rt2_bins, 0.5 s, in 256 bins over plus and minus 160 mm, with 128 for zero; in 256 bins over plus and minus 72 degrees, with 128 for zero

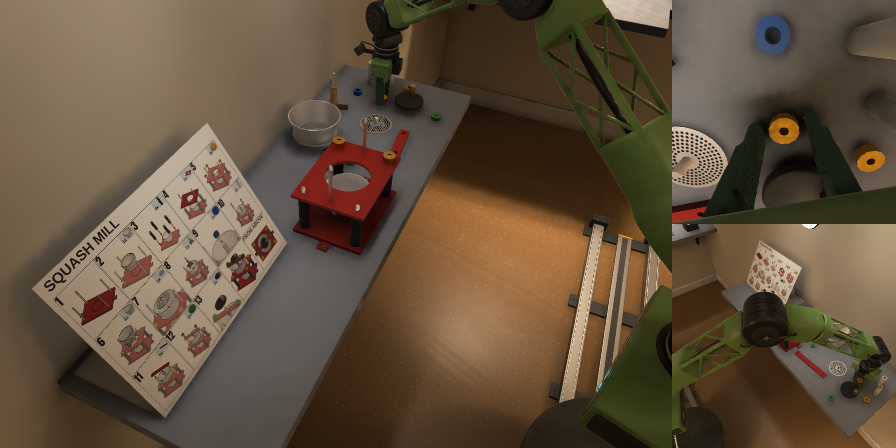R 1002 -241 6, 0 0 -100, 36 -93 0, 40. Base. Camera 247 839 855, 45 -53 -72, -76 -66 1

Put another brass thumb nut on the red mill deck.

0 128 128 128 128 128 128 255 128 128 128
